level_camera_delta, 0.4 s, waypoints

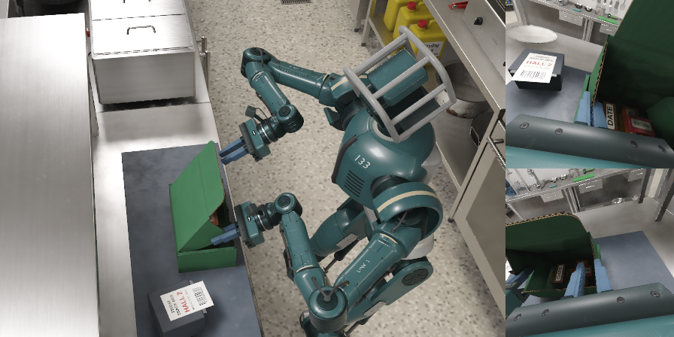R -5 1316 1232, -82 51 -24, -28 0 96, 18. L -20 1392 1009, -88 44 -19, -22 -2 97, 2. Base. Camera 1525, 4 74 67, 100 -5 0

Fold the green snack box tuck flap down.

R504415499505469488507 L501502501499501498498 B500500500
